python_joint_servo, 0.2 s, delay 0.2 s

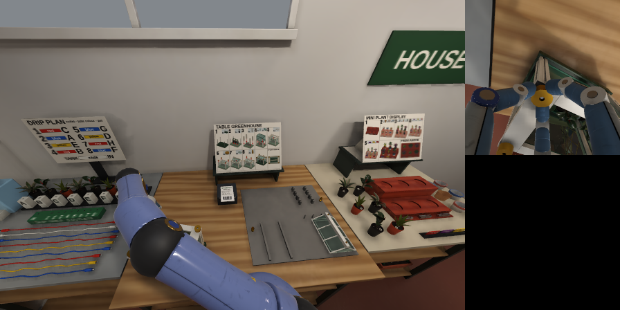R joints -70 56 -43 61 36 74 138, 444 458 179, 1 0 -100, -27 -96 0, 19, tips 0 -17 145, 16 4 145, -17 10 146. Torso joints 583. Base. Camera 29 143 804, 81 -8 -58, -9 -100 0
arm.servo_j([-1.230, 0.982, -0.752, 1.068, 0.625, 1.297, 2.408])
arm.gripper.move(0.019)
arm.move_thumb(0.000, -0.017, 0.145)
arm.move_index(0.016, 0.004, 0.145)
arm.move_middle(-0.017, 0.010, 0.146)
torso.move(0.583)
base.move(0.000, 0.000, 0.000)

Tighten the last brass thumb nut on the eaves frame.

arm.servo_j([-1.237, 0.954, -0.759, 1.075, 0.615, 1.317, 2.413])
arm.gripper.move(0.024)
arm.move_thumb(0.000, -0.021, 0.145)
arm.move_index(0.019, 0.005, 0.145)
arm.move_middle(-0.020, 0.011, 0.146)
